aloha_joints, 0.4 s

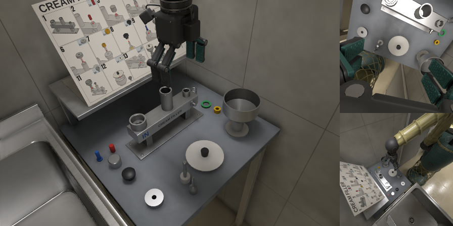R joints 162 -11 -18 104 17 -63 -22, 674 -290 327, 0 0 -100, 0 -100 0, 112. Torso joints 540. Camera 341 87 666, 51 -51 -69, -75 -66 -7
[2.832, -0.192, -0.308, 1.815, 0.303, -1.100, -0.386, 1.00, 0.540]

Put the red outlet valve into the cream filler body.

[2.758, -0.234, -0.235, 1.777, 0.367, -1.008, -0.171, 0.68, 0.539]
